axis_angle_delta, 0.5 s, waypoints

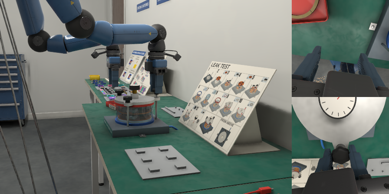R 584 -78 155, 0 -1 -100, -8 100 0, 35. L 461 153 157, 0 0 -100, -6 -100 0, 75. Base. Camera 146 -1206 342, 32 93 -18, 94 -33 1

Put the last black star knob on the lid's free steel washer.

right position: 0.0 0.0 -0.8; rotation: 0.40 -0.89 -0.21 0.1; gripper: 2.3
left position: 0.0 0.0 0.0
base: 0.0 0.0 0.0
